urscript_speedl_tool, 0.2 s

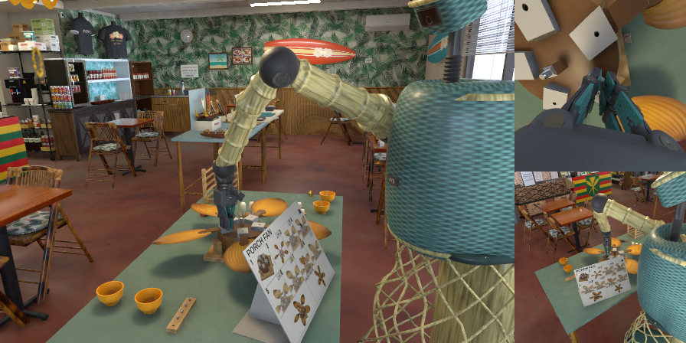R -131 598 1350, 0 100 0, -74 0 -67, 9. Base. Camera 1491, -1 27 96, 100 2 0

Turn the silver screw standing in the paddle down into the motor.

speedl(in_tool([0.000, 0.000, 0.000, 0.00, 0.00, 0.00]), a=5)
rq_move(255)
set_base([0.000, 0.000, 0.00])
